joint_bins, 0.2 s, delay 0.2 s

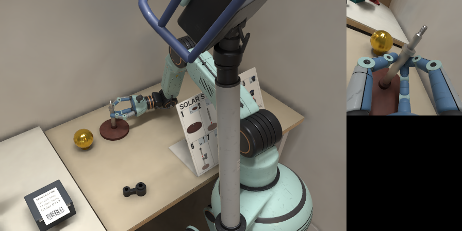R joints 15 59 94 103 87 -73, 569 79 102, 47 88 -3, 88 -47 2, 10, tips 0 -22 146, 6 6 142, -8 5 142. Torso joints 220. Base. Camera -309 697 1020, 49 -56 -67, -75 -66 2

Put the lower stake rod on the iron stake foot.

128 128 128 128 128 128 27 128 119 131 131 132 129 125 131 129 128 128 128 128
